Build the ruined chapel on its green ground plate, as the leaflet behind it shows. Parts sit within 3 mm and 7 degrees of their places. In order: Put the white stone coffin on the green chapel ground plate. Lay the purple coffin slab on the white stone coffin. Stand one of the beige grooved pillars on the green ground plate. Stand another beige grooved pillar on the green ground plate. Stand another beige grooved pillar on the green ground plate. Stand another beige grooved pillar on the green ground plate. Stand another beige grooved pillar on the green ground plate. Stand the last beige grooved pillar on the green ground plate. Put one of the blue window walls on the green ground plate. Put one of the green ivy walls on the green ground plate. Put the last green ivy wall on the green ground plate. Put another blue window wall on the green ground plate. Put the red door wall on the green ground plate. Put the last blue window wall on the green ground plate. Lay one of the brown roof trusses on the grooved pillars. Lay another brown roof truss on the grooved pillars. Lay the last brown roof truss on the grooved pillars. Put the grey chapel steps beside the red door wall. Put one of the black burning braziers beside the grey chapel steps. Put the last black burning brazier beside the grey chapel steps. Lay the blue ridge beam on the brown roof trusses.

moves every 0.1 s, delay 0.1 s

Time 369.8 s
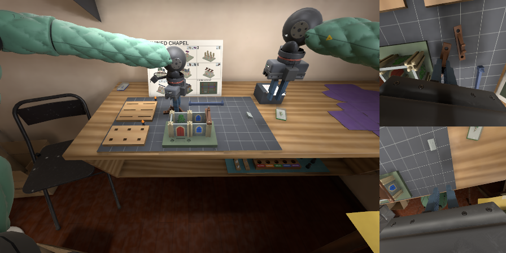C541 R575575373500600500600500500018e670538293 L486600397500600501534499594008e371516353

L502471496500510500500e503494500
L503479495500514500500e504498502
L504482494500517500500e506498503
L504484492500519500500e506499503
L505485489500519500500
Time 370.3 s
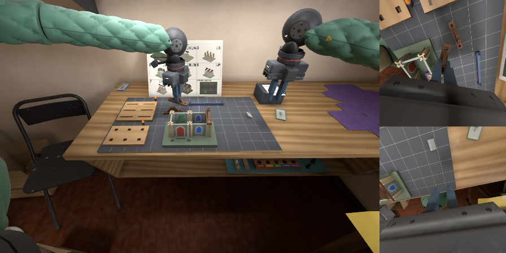C541 R575575374499600500600501500018e670538293 L487587395500600501554499584008e370511351

L506488487500519500500
L508490486500519500500
L509493485499519500500
L509495484499518500500e508501506
L508498484500519500500e508501505
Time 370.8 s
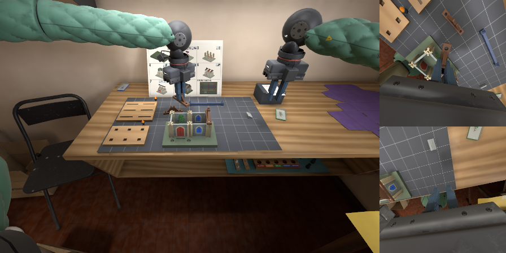C541 R575575374499600500600501500018e670538293 L491583388500600500580500560008e371510352

L508499484500519500500e508502506
L509500484500518500500
L509500484500519500500
L509501484500519500500
L509501484500519500500
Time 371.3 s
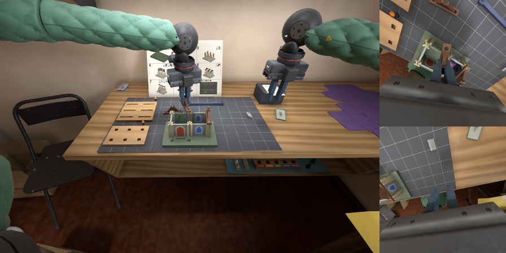C541 R575575374499600500600501500018e670538293 L496583380500600500596500529008e373510353

L508502484500519500500
L508503485500518500500e509504507
L505507488500512500500e508504506
L503509493500506500500e506505506
L501506497
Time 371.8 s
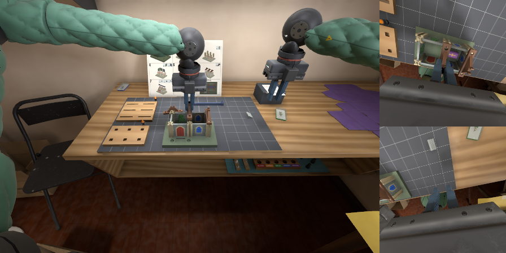C541 R575575374499600500600501500018e670538293 L499586374500600500600500501008e376511355

hold
hold
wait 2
L499500499500501500500
L499501499
L499503499
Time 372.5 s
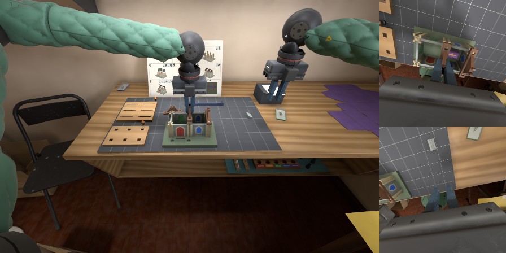C541 R575575374499600500600501500018e670538293 L500588373500600500600500500008e376512356

L499505499
L499506499
L500505499
L500504499
L500502499
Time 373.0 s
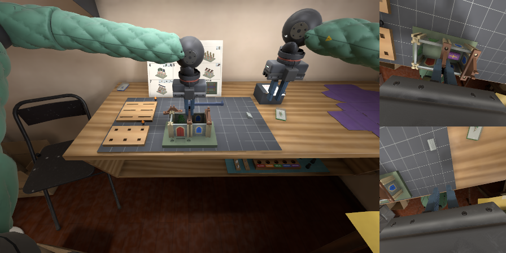C541 R575575374499600500600501500018e670538293 L500591373500600500600500500008e376514356

hold
hold
hold
L500499499500500500511
hold
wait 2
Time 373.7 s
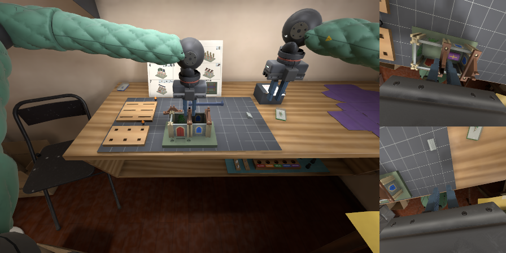C541 R575575374499600500600501500018e670538293 L500591373500600500600500500019e377514357

L499492499
L499480499
L498473501501502499500
L496473504501507500500e499493496
L494480509500512500505e499497498
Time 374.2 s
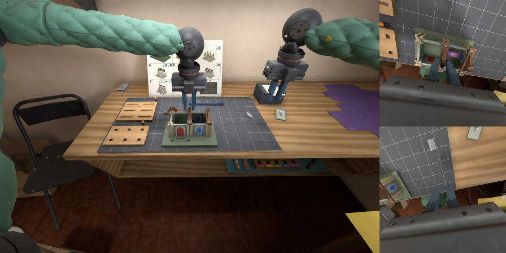C541 R575575374499600500600501500018e670538293 L499584374500600501600500497019e375512355

L492487514500516500500
L489494518500518500500
L488499519500520500500
L488501519500520500500
L489502517500519500500
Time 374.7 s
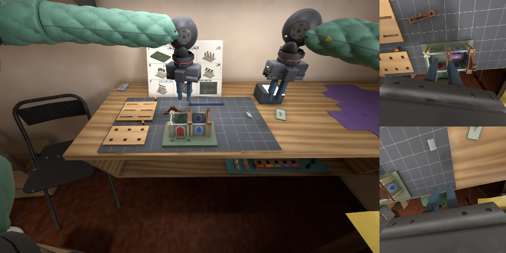C541 R575575374499600500600501500018e670538293 L494580383501600500594500466024e372514354

L489503517500519500500e499509502
L489504518500520500500
L490504517501519500500
L489505518501519500500
L489504518501520501500
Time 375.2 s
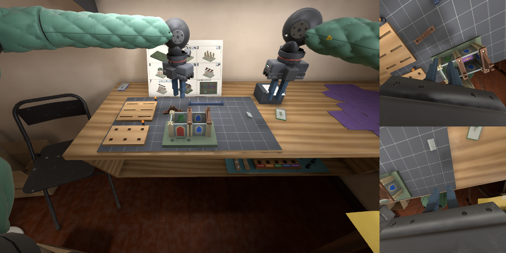C541 R575575374499600500600501500018e670538293 L489582392501600500577500436024e369518353

L489504518500520501500
L490505517500520500500e501509504
L490507517500519500500e500508503
L490508517501519500500e502509504
L490510516501519500500
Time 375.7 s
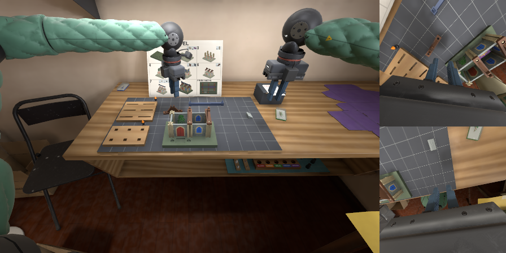C541 R575575374500600500600500500018e670538293 L483586402500600500549500413024e367523353

L491511515500519500500
L492513512500519500500
L494518510500517500500
L496524505500510500500e504512506
L498525502500505500500
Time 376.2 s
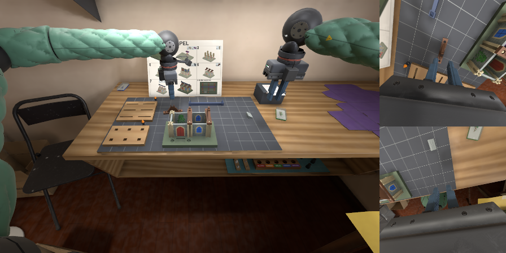C541 R575575374500600500600500500018e671538293 L479594409501600500519500402024e365529354

L500520500
L500513499
hold
hold
hold
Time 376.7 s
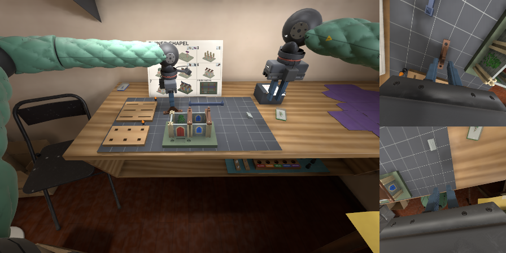C541 R575575374500600500600500500018e671538293 L479602410500600500516500401024e365532355

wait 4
L501499499
hold
hold
hold
L500509498501500501500
L500520498
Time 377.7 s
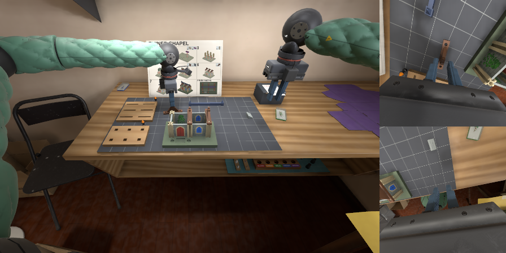C541 R575575374500600500600500500018e671538293 L479602410501600500516500401024e366532355

L501523498
L500516499e507508506
L500508499e505503504
L500501499
hold
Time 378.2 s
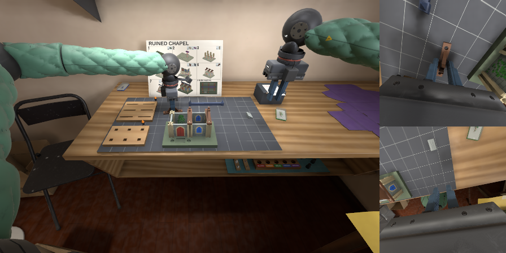C541 R575575374500600500600500500018e671538293 L479611409500600500516500401024e366535356

L500499499500500500476
hold
hold
L500498499
hold
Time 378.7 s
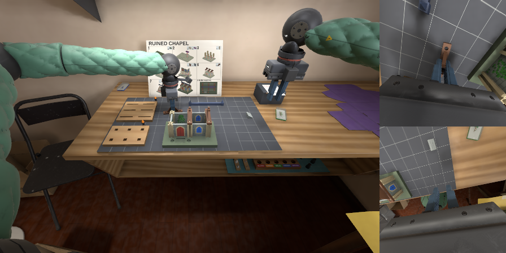C541 R575575374500600500600500500018e671538293 L479612409500600500516500401008e366535356

hold
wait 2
L500486499
L500473498500499500500
L501467497500496500500
L501469495500491500500e504488500
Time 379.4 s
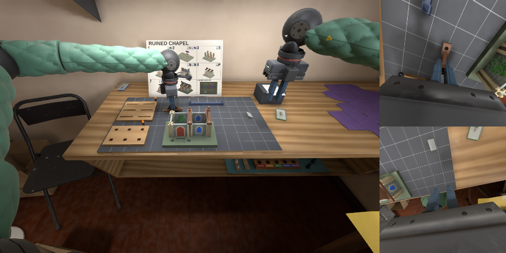C541 R575575373500600500600500500018e671538293 L479607409500600500517500401008e366534355

L501473494500486500500
L500476492500482500500
L500479490500481500500
L501481488500481500500
L502482486500481500500
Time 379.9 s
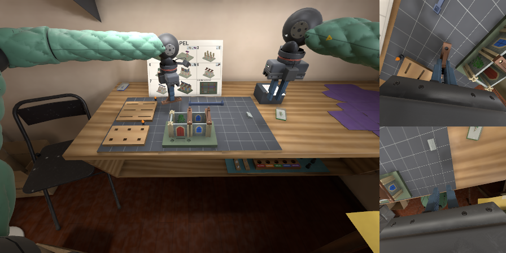C541 R575575374499600500600501500018e670538293 L479593406500600500542500409008e365528353

L502484483500481500500e502491499
L502486481500480500500e500491498
L502488480500480500500e501493499
L501492479499481500500e501495499
L501494478499481500500
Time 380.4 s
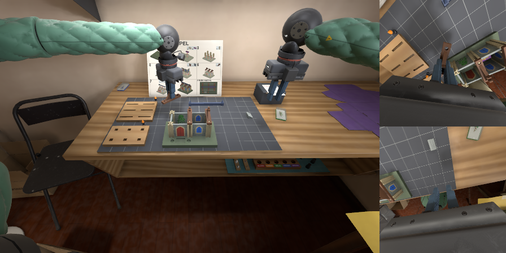C541 R575575374500600500600500500018e670538293 L480586398500600501571501430008e363523351

L501496478500481500500
L502497478500481500500
L502497478500481500500
L502497478500481500500
L502497477500481500500e500496499
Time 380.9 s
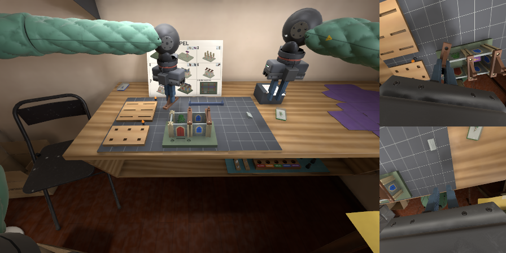C541 R575575374500600500600500500018e671538293 L481585387500600500591500459008e361521348

L502498478500481500500e500495499
L502499477500480500500e501496500
L502501478500481500500e500497500
L501504483500486500500
L501507490499493500500
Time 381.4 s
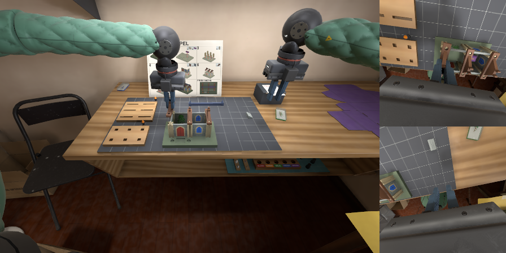C541 R575575374499600500600501500018e670538293 L482585376500600501600500493008e360518346

L500505495499497500500
hold
hold
hold
hold
L501501499501499499500
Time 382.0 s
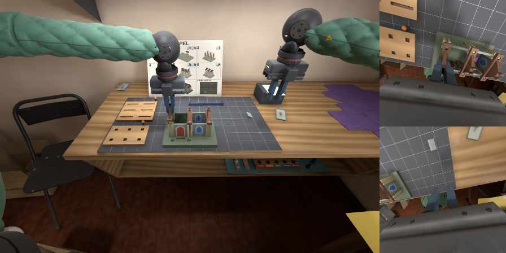C541 R575575374500600500600500500018e671538293 L482587373500600500600500499008e360518346

L501503499
L500505499
L500506499
L500505499
L500503499
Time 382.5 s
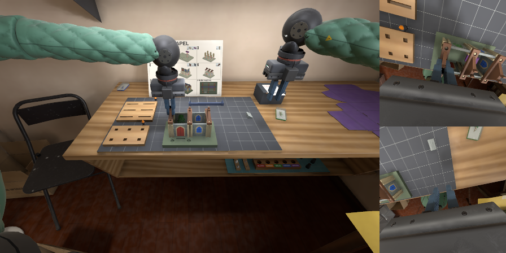C541 R575575374500600500600500500018e671538293 L482590373500600500600500500008e359520347

L500501499
L500501499
hold
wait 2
L500499499500500500511
hold
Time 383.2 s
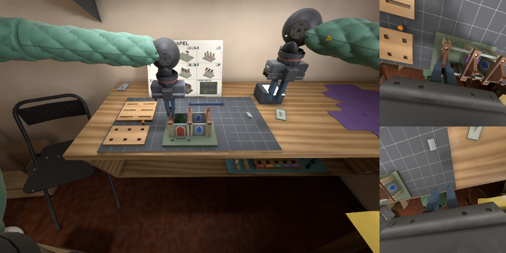C541 R575575374500600500600500500018e670538293 L482591373500600500600500500008e359520347

hold
hold
hold
hold
R506498499 L501492499
R518497499 L501480499
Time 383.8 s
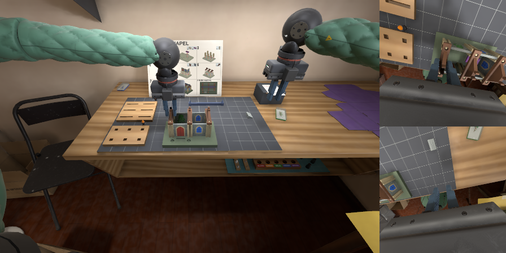C541 R575575374500600500600500500018e671538293 L482591373500600500600500500019e359520347

R533495499 L505469500501497500500e507487501
R546494499 L511463502501490500500e514481503
R553494499 L521467505500485500532e523481510
R556495500 L531478509500482500500e533483517
R552496500 L537491511500481500500e540486522
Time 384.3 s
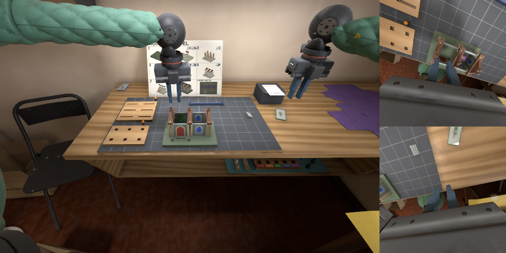C540 R596573374499600500600501500018e677540283 L488576375501600501599499516022e363513347

R548498500500501499500 L539501512500481500500e543489523
R535501499 L538507512500481500500
R520505499 L538509511500481499500
R508506499 L538509511500481499500
L537509512500481500500e544497519
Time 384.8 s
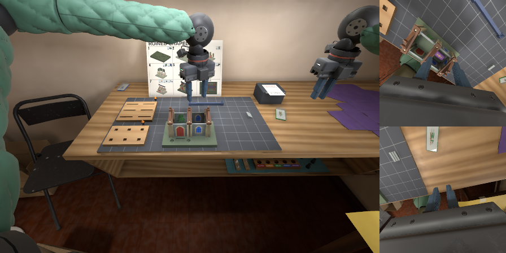C541 R614574374500600500600500499018e683542271 L508578381500600500587500549051e383506357

L537509512501481500500e545496517
L538509511501480499500e545499516
L538509511501481499500e544501515
L537509512500481500500
L537509512500481499500
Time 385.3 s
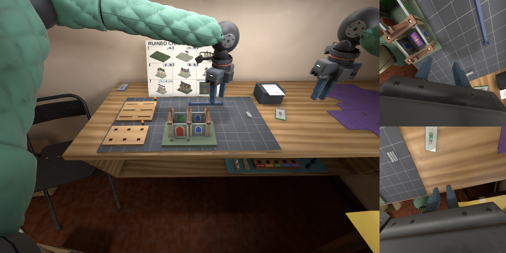C541 R615575374500600500600500499018e683543270 L529584388500600500565500576051e404504365

L537509512500481499500
L536508511501482499500e545504510
L538509511501481500500e548504509
L538509511501481500500e547507508
L537510512500481499500e546510507
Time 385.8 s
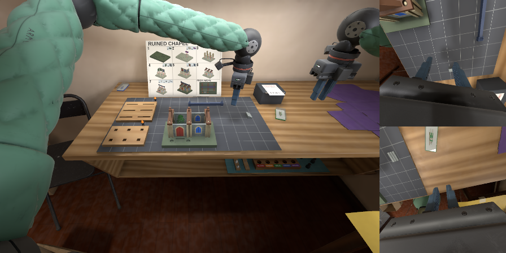C541 R614575374500600500600500499018e683543270 L549590394500600500535500594051e426504369

L537511512500481499500
L535513511501481499500
L530519509501482500500
L523525506500484500500e540509501
L516526504500488500500e542490492
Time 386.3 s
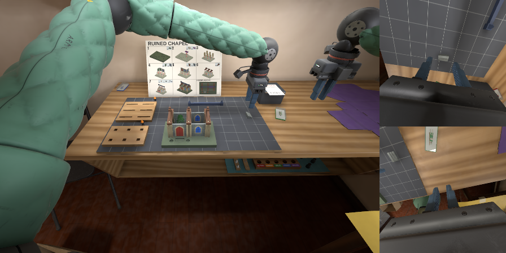C541 R614575374500600500600500499018e682543270 L567598400500600500501500600051e447507371

L507518502501494499500e532486491
L501511501e518498497
hold
L498501500
hold
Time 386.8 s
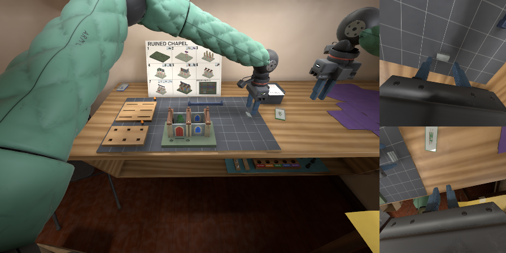C541 R614575374500600500600500499018e682542271 L570606402500600500493500600051e457502368

hold
hold
hold
hold
hold
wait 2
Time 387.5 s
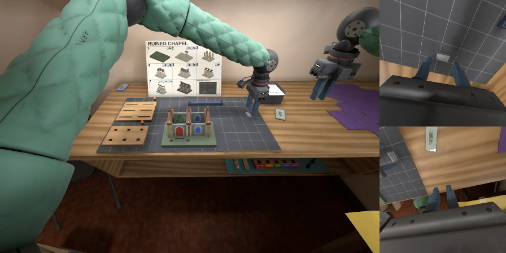C541 R614575374500600500600500499018e682542270 L571606402500600500493500600051e457502368

R498498499 L498498499
hold
hold
L498499500
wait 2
L499506498
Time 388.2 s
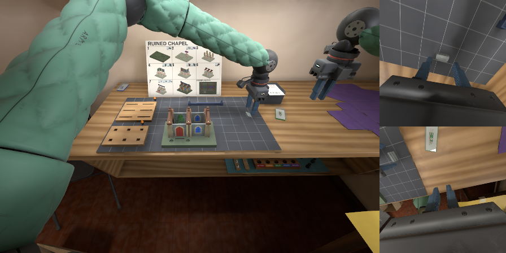C541 R614575374500600500600500499018e682542271 L570607402500600500493500600051e457502368

L498514498500501500500
L498516499
L499512500500500500500
L499505499
hold
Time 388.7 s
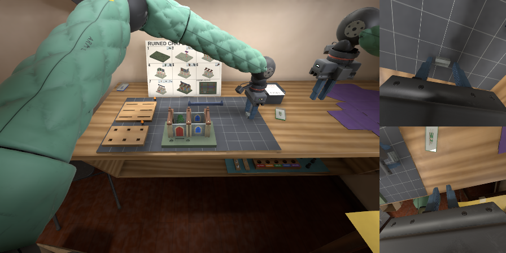C541 R614575374500600500600500499018e682542270 L570613401500600500493500600051e458506369

hold
L499498499500500500460
L499499499500500500460
L499499499500500500460
L499499499500500500462
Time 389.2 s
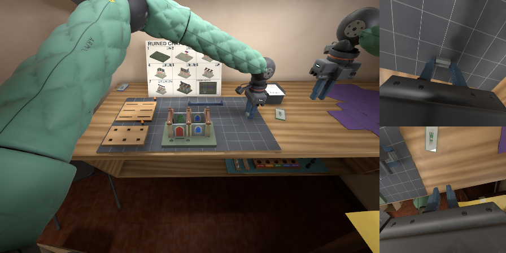C541 R614575374500600500600500499018e682542271 L570613401500600500493500600033e458506370

hold
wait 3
L499485500
L498471499e501494497
L497457498500502500500e498486494
L494451496501505500500e494485494
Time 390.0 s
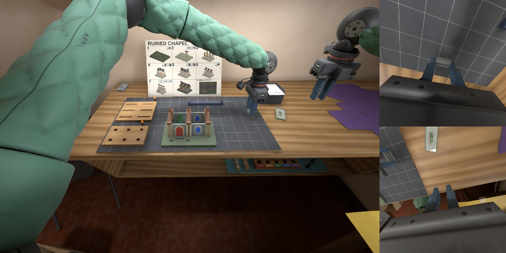C541 R614575374500600500600500499018e682542270 L570606401500600500494500600033e457503368

L487454493501511499500e485487496
L478463489501516499500e477491498
L471473485501519499500e471493498
L466479482501520500500
L464485480501519500500
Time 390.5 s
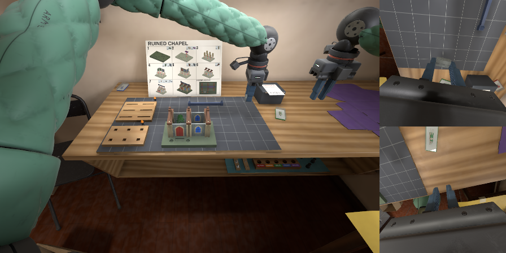C541 R614575374500600500600500499018e682542271 L560587396501600502519498598033e444493365

L463488479501519500500
L462490478501519500500
L462490479502519500500e465500496
L461490479502520500500e464500495
L461490478502520500500e463502494
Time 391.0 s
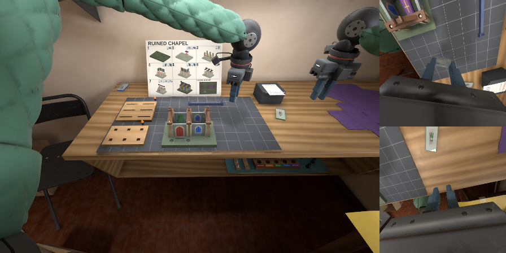C541 R614575374500600500600500499018e682543270 L541581386503600505552494585033e422490362

L462490479501519501500e464505494
L462490479502519501500e463506493
L462490479502520501500e462507492
L462490479502519501500e463507490
L462491479501519501500e463508489
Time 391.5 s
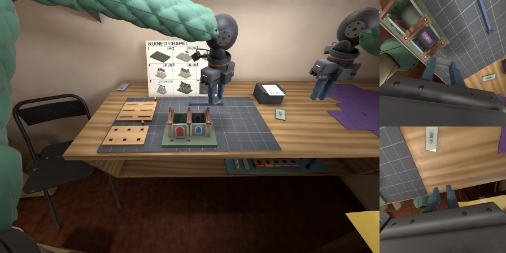C541 R614575374500600500600500499018e683543271 L522577375504600508579492561033e400490356

L462491479502519501500e461509488
L463491479502519501500e462510487
L462492479502520501500e460511485
L462499480502519501500
L464507480502519501500
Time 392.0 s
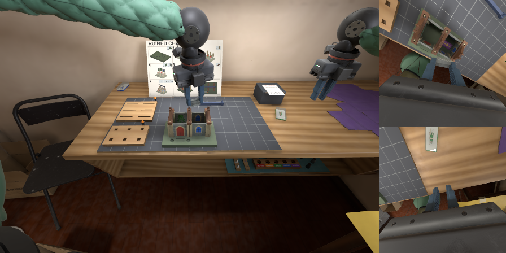C540 R614575374500600500600500499018e683543271 L502573365506599510595491529033e378493347

L470520483502519502500
L478532488502518502500
L487543493502513501500e494523508
L494548496501506500500e503522513
L498548498e508521516
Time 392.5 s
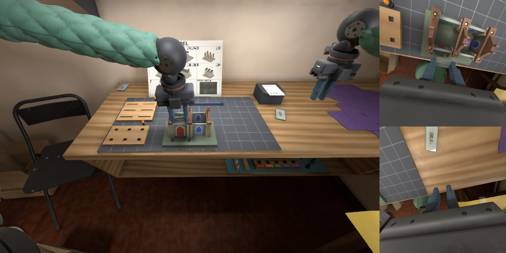C540 R615575374500600500600500499018e683543271 L491589358507599512600493501033e364504344

L499544499e509521516
R499498499 L499533499e508517513
L499520499e506511509
L499509499
hold
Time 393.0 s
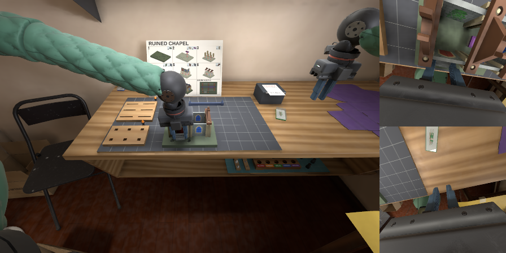C541 R615575374500600500600500499018e683543271 L491607358507599511600493500033e367512350

hold
L499499499500501500500
hold
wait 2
L500500499
L500502499
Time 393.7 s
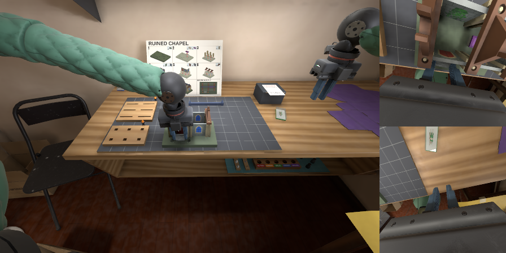C540 R615575374500600500600500499018e683543271 L491607358507599511600493500033e367512350

L499503499
L499502499
L498501499
L498501498499500501500
L498503499494500504500
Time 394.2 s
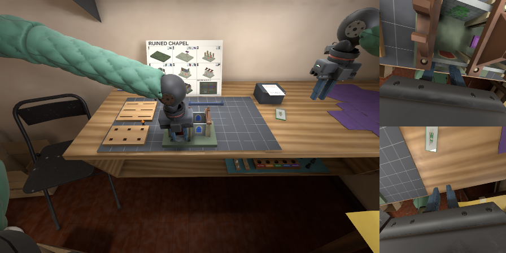C540 R615575374500600500600500499018e683543271 L490609358507599511600493500033e367513351

L500504500489500507500
L500503500491500506500
hold
L499499499
hold
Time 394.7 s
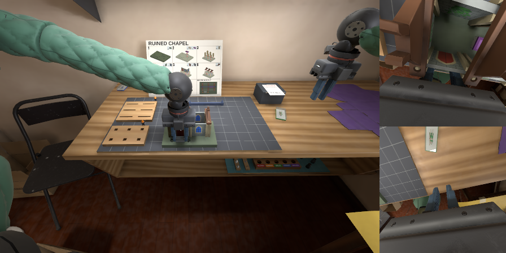C541 R615575374500600500600500499018e683543271 L490610358500600500600500500033e372513353

hold
hold
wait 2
L499499499500500500511
hold
hold
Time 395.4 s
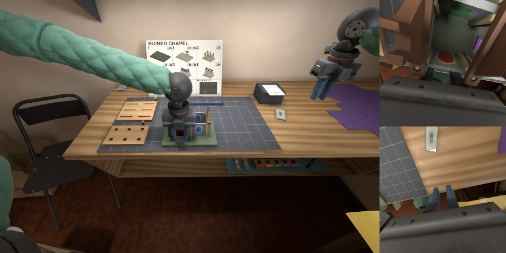C540 R615575374500600500600500499018e683543271 L491610358500600500600500500039e372513354

hold
L499493500
L499482500e498492497
L499468499e496486493
L499456498e494483490
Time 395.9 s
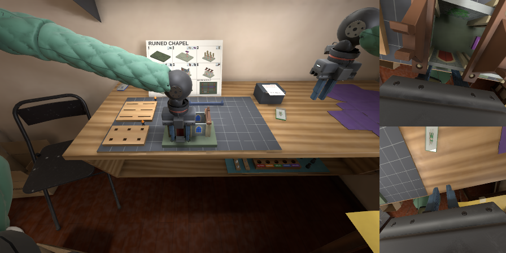C541 R615575374500600500600500499018e683543271 L491607358500600500600500500044e371511352

L498449500500500500488e493484488
L494449503e490484486
L486454508
L474462515500499500500
L464477521
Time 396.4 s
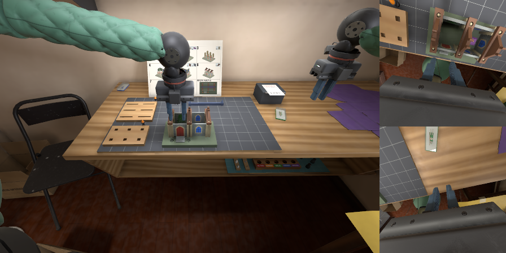C540 R615575374500600500600500499018e683543271 L488583360500600500600500500032e365502344

L458492525e469517482
L456503526500499500500e471520483
L456508526e473521484
L455511527e475523485
L457513526500499500500e479522487
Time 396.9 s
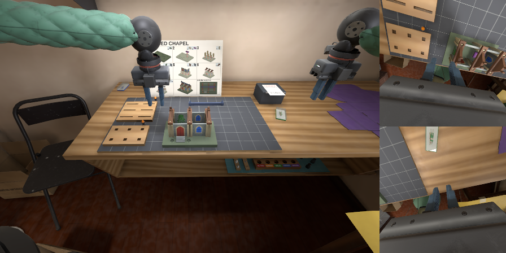C540 R615575374500600500600500499018e683543271 L467579373500600500600500502032e348511333

L462520523
L468530519501499501500
L477537513501499501500
L489539506e501513506
L498532501
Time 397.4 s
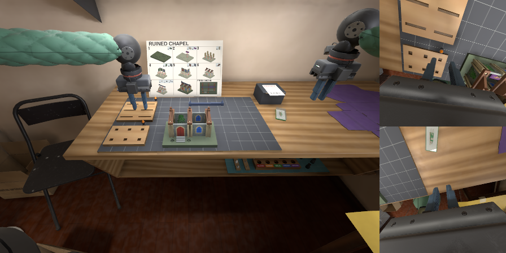C540 R615575374500600500600500499018e684543271 L449593384500600500600500503032e338523326

L501521499
L501512499
hold
hold
hold
